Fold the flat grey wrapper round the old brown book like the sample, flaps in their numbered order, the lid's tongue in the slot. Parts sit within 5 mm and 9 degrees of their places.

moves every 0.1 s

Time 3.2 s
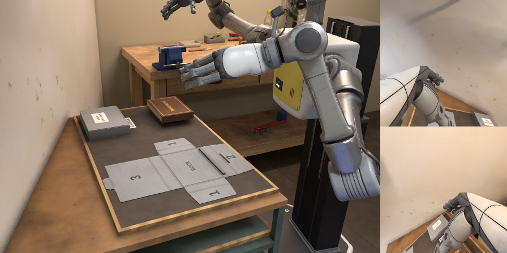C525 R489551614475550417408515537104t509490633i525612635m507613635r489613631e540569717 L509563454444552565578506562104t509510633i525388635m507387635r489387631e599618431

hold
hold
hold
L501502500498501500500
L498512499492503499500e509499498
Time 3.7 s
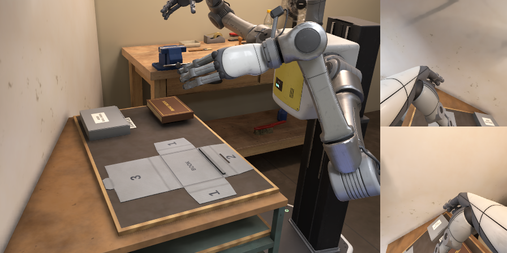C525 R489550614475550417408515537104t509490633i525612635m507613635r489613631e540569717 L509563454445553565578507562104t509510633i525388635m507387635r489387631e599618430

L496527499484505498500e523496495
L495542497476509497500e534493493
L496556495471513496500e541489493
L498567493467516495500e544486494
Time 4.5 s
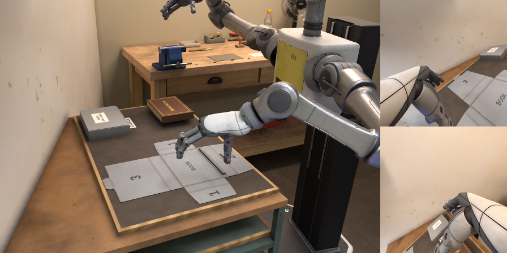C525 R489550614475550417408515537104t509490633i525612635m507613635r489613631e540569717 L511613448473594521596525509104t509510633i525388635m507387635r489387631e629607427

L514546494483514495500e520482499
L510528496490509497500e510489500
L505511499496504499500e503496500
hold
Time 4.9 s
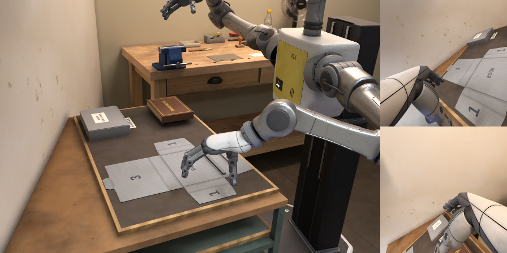C525 R489550614475550417408515537104t509490633i525612635m507613635r489613631e540569717 L515627445480598508597521491104t509510633i525388635m507387635r489387631e635602427

hold
hold
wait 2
L502498501
L502497501
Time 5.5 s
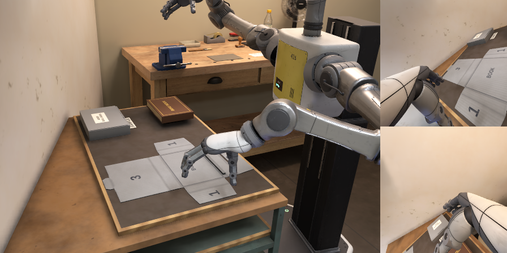C525 R489550614475550417408515537104t509490633i525612635m507613635r489613631e540569717 L515627445480598508597521491104t509510633i525388635m507387635r489387631e635602427

hold
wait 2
Lm500501500
Li498500500m499513501r500507501
Li495500500m498546486r499535497
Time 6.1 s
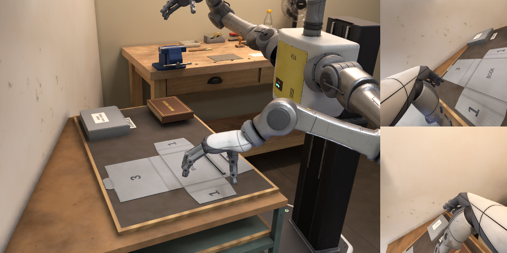C525 R489550614475550417408515537104t509490633i525612635m507613635r489613631e540569717 L515627445480598508597521491104t509510633i525388635m506389635r489387631e635602427

Li493500500m499556464r499564471
Li494500500m501544452r500557450
Lm501518466r500527448
hold
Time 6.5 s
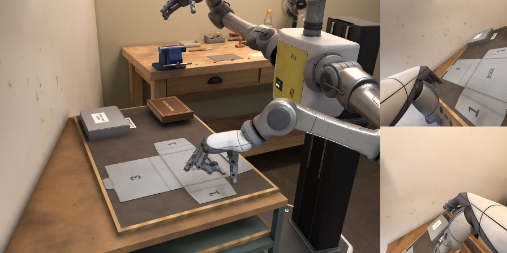C525 R489550614475550417408515537104t509490633i525612635m507613635r489613631e540569717 L515627445480598508597521491074t509510633i517388634m506452588r488457583e635602427

Lm501502493r501500490
Lm501500495r501500497
hold
Rt500499500i500502499
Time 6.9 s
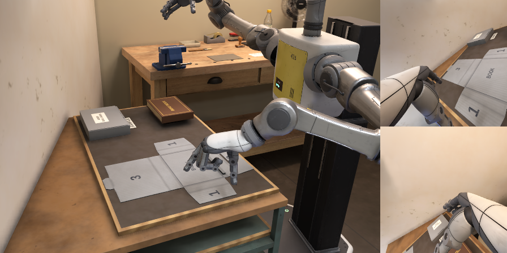C525 R489550614475550417408515537104t509490633i525612635m507613635r489613631e540569717 L515627445480598508597521491074t509510633i517388634m507453581r489457572e635602427

Rt499492497i500511495m500506497r500503499
Rt498482491i500520489m500514492r500511494
Rt497477487i500523484m500521486r500521486
Rt498480486i500518485m500519485r500520484
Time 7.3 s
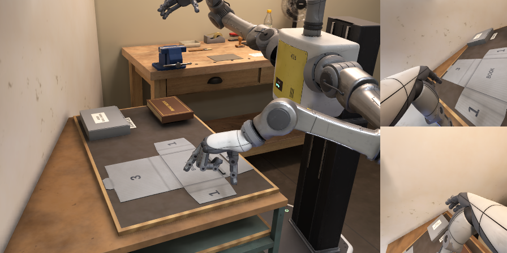C525 R489550614475550417408515537104t507474626i525631624m507627627r489625625e540569717 L515627445480598508597521491074t509510633i517388634m507453580r490457571e635602427

Rt499487489i500509491m500516486r500517485
Ri500505493m500508491
Rt500497497m500504495r500506494
Rt500499499
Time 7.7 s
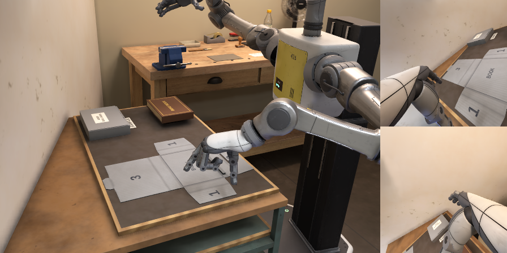C525 R489550614475550417408515537104t506461615i525642613m507642613r488642609e540569717 L515627445480598508597521491074t509510633i517388634m507453580r490457571e635602427

Rr500501499
R502499500
R504499496497499499500
R507499490493496496500e497504499
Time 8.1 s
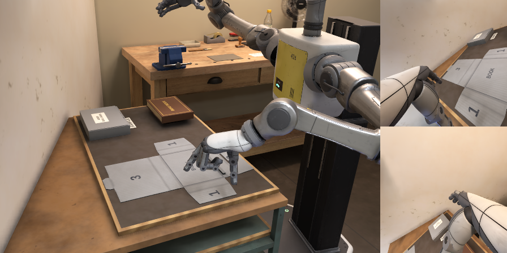C525 R490550612476548416408517536104t506461615i525642612m507642612r488643608e539569717 L515627445480598508597521491074t509510633i517388634m507453580r490457571e635602427

R512498483488494493500e497504499
R518496477483492490500e495507498
R525493471478490486500e492510497
R529489468473488481500e492511497
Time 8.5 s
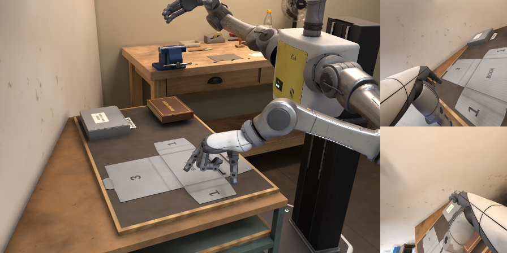C525 R497548603491531405409536520104t506461615i525642612m507642612r488643608e538572716 L515627445480598508597521491074t509510633i517388634m507453580r490457571e635602427

R533482468468486475500e492514498
R535475472464486469500e491516496
R534467477462485462500e487520494
R529460485459485456500e488521493
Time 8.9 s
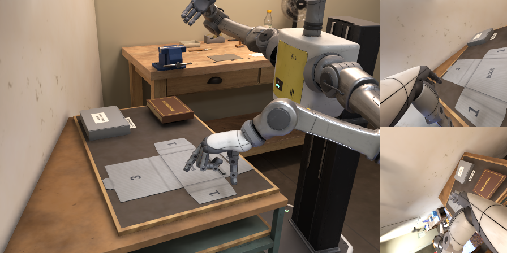C525 R513534589513472405440575470104t506461615i525642612m507642612r488643608e534577714 L515627445480598508597521491074t509510633i517388634m507453580r490457571e635602427

R519455494458485449500e488523493
R506453504458484442500e487526492
R489456513458484436500e485527490
R470464519458484431500e487530490
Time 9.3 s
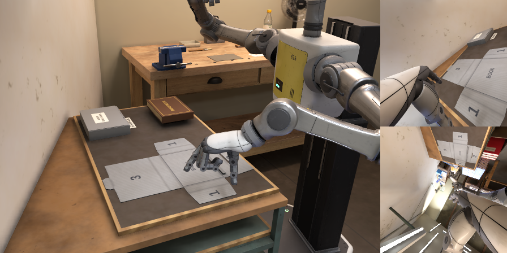C525 R514515592488427433507566426104t506461615i525642612m507642612r488643608e530585712 L515627445480598508597521491074t509510633i517388634m507453580r490457571e635602427

R452478523459485427500
R437498522461485423500
R428520517462486421500
R425543509465488420500
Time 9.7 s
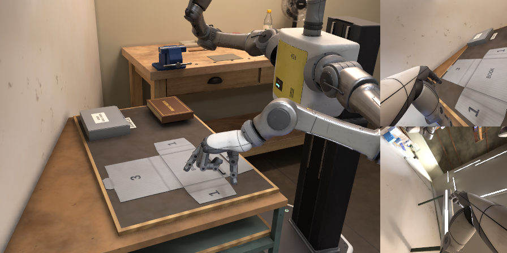C525 R486514601422451462554477419104t506461615i525642612m507642612r488643608e526595708 L515627445480598508597521491074t509510633i517388634m507453580r490457571e635602427

R431564500470491421500e490521488
R444580491475494424500e490518488
R460591485481497428500e492513490
R477596482486500432500e492508489
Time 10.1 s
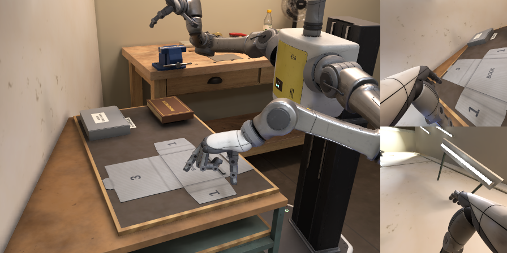C525 R460554596421543456485417446104t506461615i525642612m507642612r488643608e522603703 L515626445480598508597521491074t509510633i517388634m507453580r490457571e635602427

R493596481492502437500e492506491
R507592483497504442500e492504491
R518585487500506448500
R526575491503506454500
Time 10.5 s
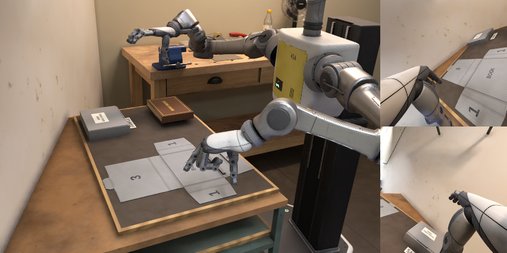C525 R465594589473586456425453453104t506461615i525642612m507642612r488643608e519606700 L515627445480598508597521491074t509510633i517388634m507453580r490457571e635602427

R530565495506506460500
R530553499508505467500
R528543501508505473500
R524532502507504479500e495503494
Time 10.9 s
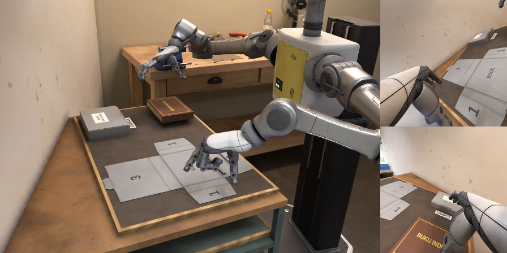C525 R478615589509593464410492457104t506461615i525642612m507642612r488643608e518606698 L515627445480598508597521491074t509510633i517388634m507453580r490457571e635602427

R519522503505503485500e497504496
R512513503504501491500e497501496
R506505502502500496500
hold
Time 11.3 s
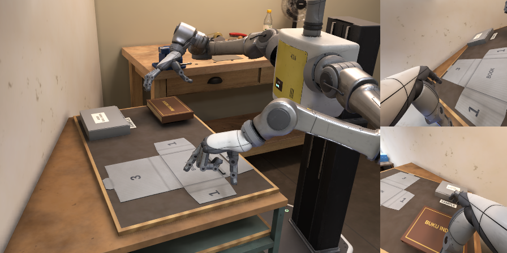C525 R484621590522592469409508459104t506461615i525642612m507642612r488643608e517607697 L515627445480598508597521491074t509510633i517388634m507453580r490457571e635602427

R501499501500500500500
hold
hold
hold
hold
R501499502
hold
hold
R501499501
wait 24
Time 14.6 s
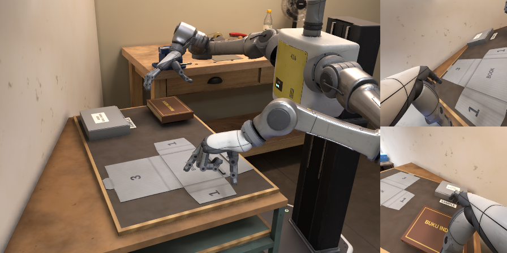C525 R484621590522592469409508459104t506461615i525642612m507642612r488643608e517606697 L515627445480598508597521491074t509510633i517388634m507453580r490457571e635602427

R500507497t500501500i500498502m500498502r500498502
R499517493t500503502i500494505m500495505r500495505
R498526491t500504503i500495505m500492508r500495505
R499531492t501506504i500496505m500496505r500495505
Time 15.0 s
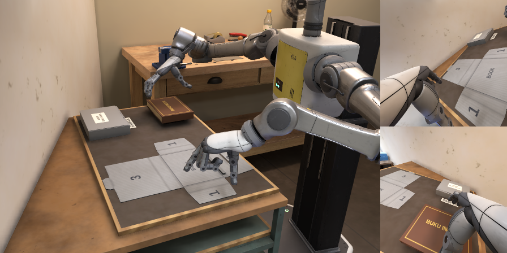C525 R483628587523592469409509459104t506463617i525638616m507637617r489639613e517611695 L515627445480598508597521491074t509510633i517388634m507453580r490457571e635602427

R502530496t500505504i500496504m500495504r500495505
R503524499t500502502i500499501m500499501r500496504 L502499501
R503517501t499505503i500496502m500497502
R503512501t500501502i500498502m500499501
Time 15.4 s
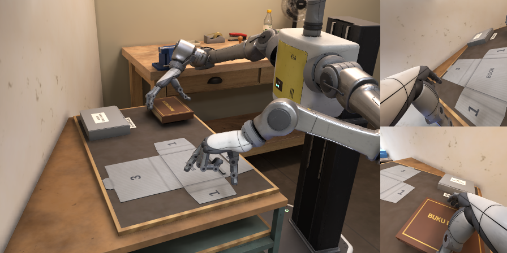C525 R483638586523592469409509459104t506468620i525635619m507634621r489634618e519619694 L515627445480598508597521491074t509510633i517388634m507453580r490457571e635602427

R502506501t500505503i500497502
Rt499509506i500495503m500497501
Rt500498499i500500501m500500501
Ri500502499m500501500
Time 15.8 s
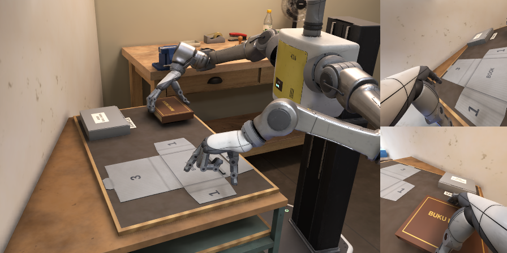C525 R484640586522592469409509459104t507475625i525630622m507631622r489634618e520620694 L515627445480598508597521491074t509510633i517388634m507453580r490457571e635602427

Ri500502499
Rt500498500
Rt501509507
Rt502517509
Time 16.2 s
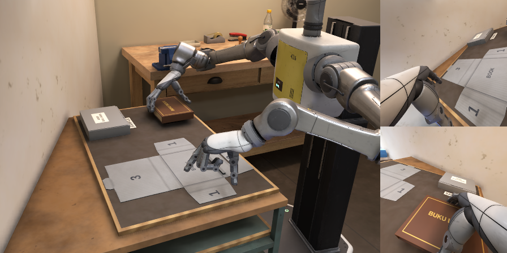C525 R484640586522592469409508459104t506470623i525633621m507633622r489634618e520620694 L515627445480598508597521491074t509510633i517388634m507453580r490457571e635602427

hold
Rt502519506
Rt501510504
hold
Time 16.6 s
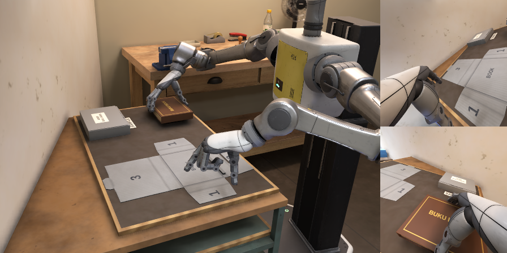C525 R484640586523592469409509459104t508486631i525633621m507634622r489634618e520619694 L515627445480598508597521491074t509510633i517388634m507453580r490457571e635602427

Rt500504502i500498501m500498501r500499500
hold
R501500501
Rt500504501
Rt500504501
Rt500504501
hold
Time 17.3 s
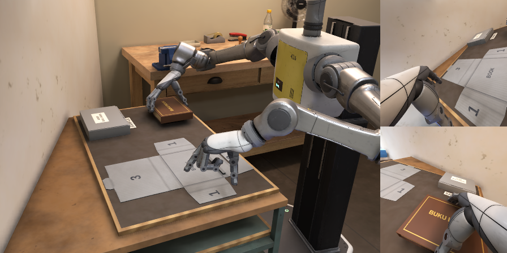C525 R484640586522592469409508459104t508487632i525633621m507633622r489634617e520620694 L515627445480598508597521491074t509510633i517388634m507453580r490457571e635602427

Rt498490496i500496502m500497501
Rt497501500i500491504m500494502r500498501
Rt498515503i499486506m500492502r500497502
R501500501t498521505i499487505m500493502r500497502
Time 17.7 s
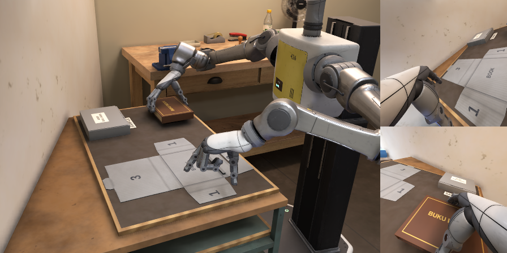C525 R484640586522592469409508459104t508485631i525628623m507629623r489631619e520620694 L515627445480598508597521491074t509510633i517388634m507453580r490457571e635602427

Rt498519504i499488505m500494502r500497501
Rt498519504i499488505m500493503r500497501
Rt497519504r500498501
Rt498520504i499487505r500499501
R501498500t498520504m499493502
R501493499t498521504
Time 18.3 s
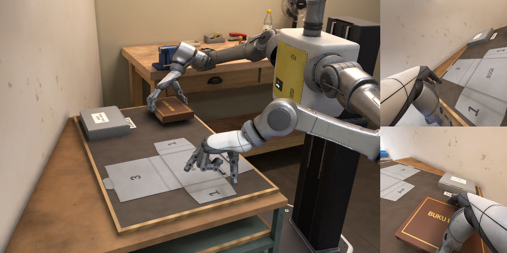C525 R484640586522592469409508459104t508486630i525627624m507628624r489630620e520620694 L515627445480598508597521491074t509510633i517388634m507453580r490457571e635602427

R501487495500500499500t498520504i499487505r500498501
R503479486t497520504
R506477475t497520504m500493502
R508478462t497520504
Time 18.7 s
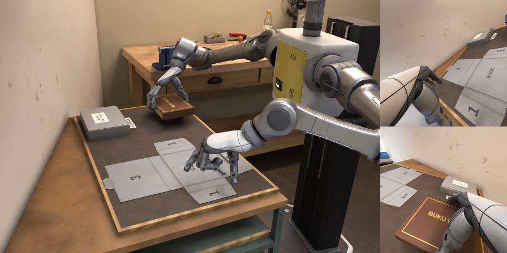C525 R485634580523592469409509459104t508486630i525627624m506628624r489629620e514618688 L515627445480598508597521491074t509510633i517388634m507453580r490457571e635602427

R509482454t497520504
R510487450t497520504i500488505
R511492450t497521504
R512495450t497521504
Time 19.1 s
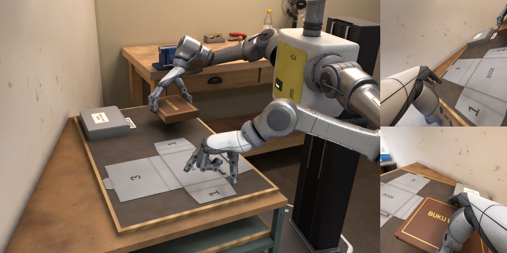C525 R488629559523592469409509460104t508486630i525627624m506628624r489629620e503618667 L515627445480598508597521491074t509510633i517388634m507453580r490457571e635602427

R512497451t497520504
R512499451t496520504
R511500451t496521504
R512501450t496521504
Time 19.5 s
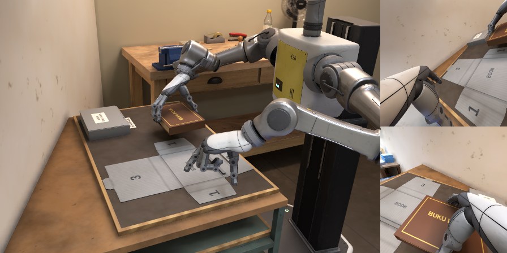C525 R493629538523592470409510459104t508486630i525627624m506628624r489629620e498618645 L515627445480598508597521491074t509510633i517388634m507453580r490457571e635602427

R512502450t496521504
R512504451t496521504
R512506452t496521504e503498453
R513507452t496521504e505498454
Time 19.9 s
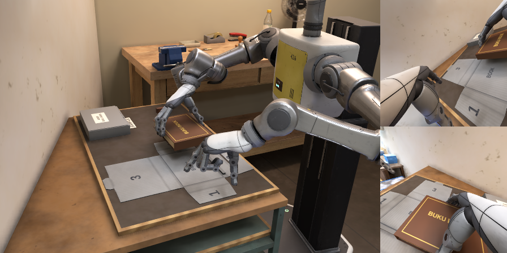C525 R497631519523592470409510459104t508486630i525627624m506628624r489629620e498618624 L515627445480598508597521491074t509510633i517388634m507453580r490457571e635602427

R513508453t496521504m501493502e507498456
R512509459t496521504
R511509465t496521505r500498501
R509508473t496521504
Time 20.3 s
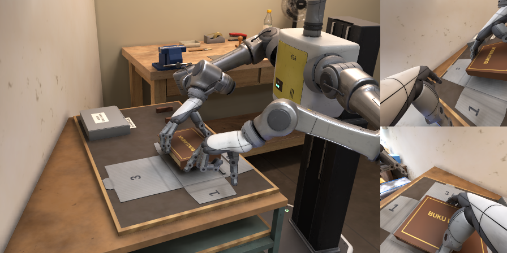C525 R502636499523592470409510459104t508486630i525627624m507628624r489629620e501618607 L515627445480598508597521491074t509510633i517388634m507453580r490457571e635602427

R507507480t496523504m500493502
R505504487t496524504
R504503493t496523504i500487505
R502500498t496523504
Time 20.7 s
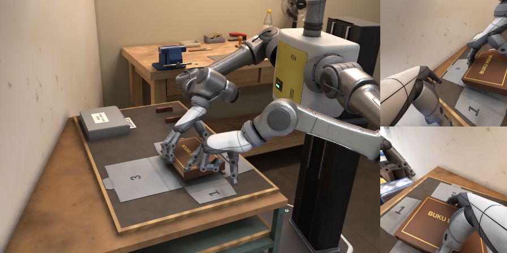C525 R505640490523592469409509459104t508486630i525628624m507629624r489629620e504619601 L515627445480598508597521491074t509510633i517388634m507453580r490457571e635602427

Rt496523504
Rt496523504r500497501
Rt496523504
Rt496523504
Rt496523504r500498501
Rt496523504i500488505
Rt496523504
Rt495523504
Rt495523504
Rt495523504r500497502
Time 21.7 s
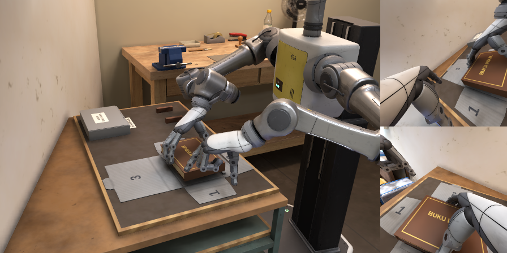C525 R505640490523592469409509459104t508487630i525628624m507629624r489630620e504619601 L515627445480598508597521491074t509510633i517388634m507453580r490457571e635602427

Rt495523504
Rt495523504
Rt495523504r500496502
Rt495523504
Rt495524504
Rt495524504
Rt495524504
Rt495524504
Rt495524504
Rt495524504
Rt495524504
Rt495524504
Rt495524504i500488505r501496502
Rt495524504
Rt495525504
R501499501500500501500t495525504r500496502 Lt501495501i500508501
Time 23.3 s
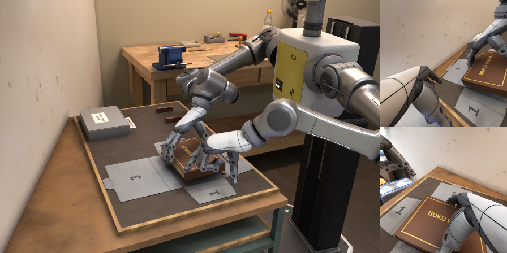C525 R505640490523592469409509459104t508487630i526628625m507629624r490629621e504619601 L515627445480598508597521491073t509510633i517388634m507453580r490457571e635602427

R500501501501501502500t495525504m500493502 Lt501492501i499511501
R500503501501501503500t495525504 Lt502490501i500512501
R500504501501501503500t495525504 Lt502490500i500510500
R501505502t495525504i499489504 Lt502491499i500510496
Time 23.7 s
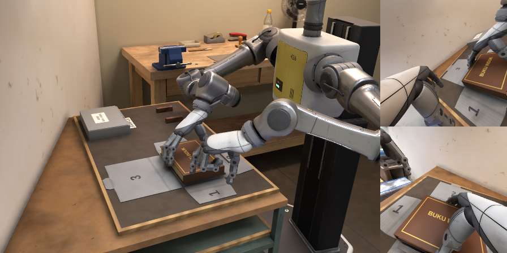C525 R505642490519593470408506461104t509487630i526628624m507629625r489629621e504620600 L515627445480598508597521491052t511497634i516405635m507453580r490457571e635602427

R501504502500500502500t495525504 Lt502491496i500510492
R501503502500500501500t496525504 Lt502491493i500510490
R501502502t496525504 Lt502491491i500506494
R501501502t496525504 Lt502491492i500504496
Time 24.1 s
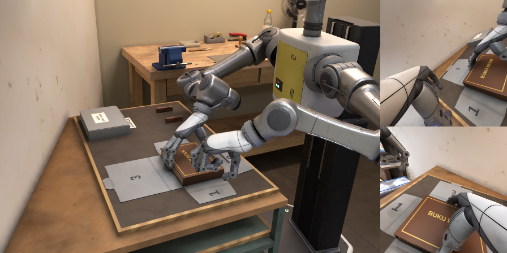C525 R505644490519594470408506461104t509487630i525628624m507629625r489630621e505621601 L515627445480598508597521491033t514484626i516417625m507453580r490457571e635602427

Rt496525504 Lt501497496i500503498
Rt495525504 Lt500499498
Rt495525504i500488505 Lt500500499
Rt496525504 Lt500498499
Rt496525504 Lt500500502i500502500
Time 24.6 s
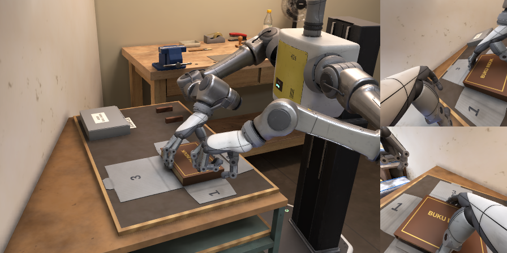C525 R505644490518594470408505461104t509487630i526628624m508629625r490630621e505621601 L515627445480598508597521491029t514481622i517419623m507453580r490457571e635602427

Rt496525504m499493501 Lt500495501i501507499m500500498r500500498
Rt496525504 Lt500498499i500500501m499500500r499500500
Rt496525504 L501498502t500497498i500502499m500501500
Rt496525504 Lt500500499i499496500r500500501
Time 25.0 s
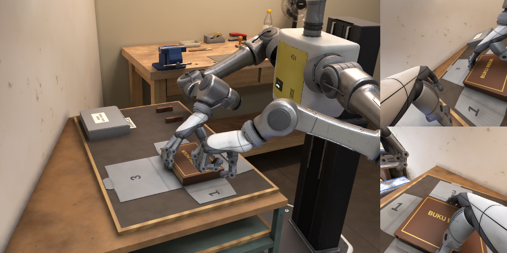C525 R505645490518594470408506461104t509487630i526628624m507629624r490630621e505621601 L515627445480598508597521491024t515478622i517423623m507453580r489457571e635602427

Rt496525504i499489505
Rt496525504
R501497501t496525504
Rt496525504
Rt496525504
R501498502t496526504
R501499502t496523504i500490504m500494502
R501499501t498510503i500495502m500497501r500498501
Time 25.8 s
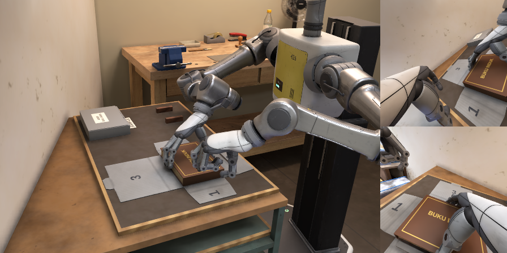C525 R505644490518594470408505461104t509487630i526629624m507629624r489630621e505621601 L515627445480598508597521491026t515479622i517420623m507453580r489457571e635602427

Rt500499500i499500500m500500499r500501500
R501500501i500501500m500500499r500501499
Rt500499500i500501499m500501499
Rm500501499r500501499
Rt500499500i500501498m500502498r500502498
Rt499493498i500506495m500506495r500505495
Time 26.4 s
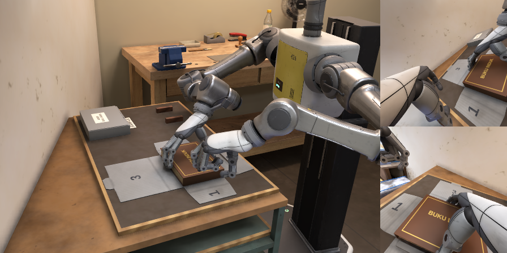C525 R505645490519594470408506461104t508483630i526631622m507632621r489633619e505621601 L515627445480598508597521491026t515479622i517420623m507453580r489457571e635602427

Rt499483486i499510491m499509492r500507493
Rt498481486i499510491m499509492r500507493
Rt499487489r500507493
hold
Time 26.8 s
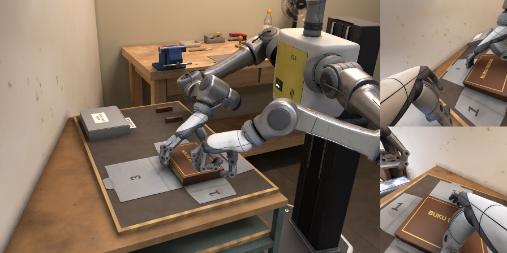C525 R505645490519594470408506461104t506465617i525642612m506642613r489641610e505621601 L515627445480598508597521491026t515479622i517420623m507453580r489457571e635602427

hold
Rt500498499
hold
R500498501
hold
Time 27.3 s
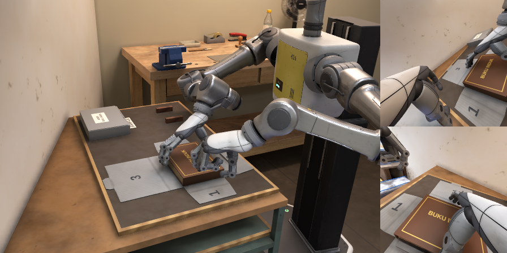C525 R505645490519594470408506461104t506461615i525643612m506642613r489643608e505621601 L515627445480598508597521491026t515479622i517420623m507453580r489457571e635602427

R501498501
R501498501
R501495501
R501492502
R501488503
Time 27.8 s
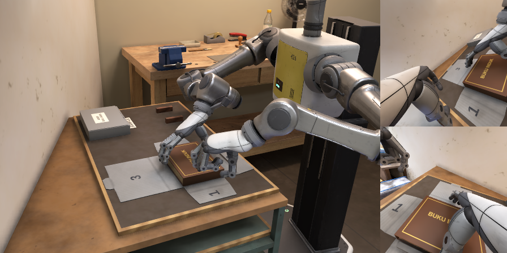C525 R505643490518594470408506461104t506461615i525643612m506642613r489643608e505620600 L515627445480598508597521491026t515479622i517420623m507453580r489457571e635602427

R500484504
R498478507
R497474512
R496475515
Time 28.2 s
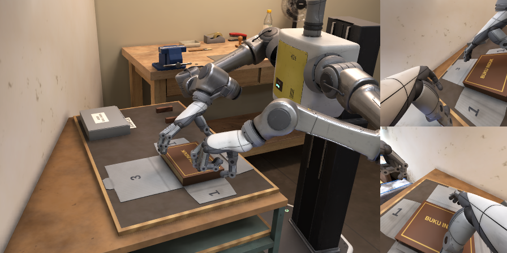C525 R504636492518594470408505461104t506461615i525643612m506642613r489643608e503617601 L515627445480598508597521491026t515479622i517420623m507453580r489457571e635602427

R496480517e490484512
R497487512e491484510
Re495491505
hold
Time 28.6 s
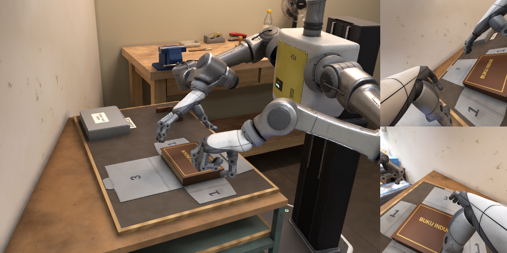C525 R503629497518594470408506461104t506461615i525643612m506642612r489643608e499612605 L515627445480598508597521491026t515479622i517420623m507453580r489457571e635602427

R501499501
hold
Rt500501501i499498503m500497501
Rt501507506i497491510m499475509r499485508
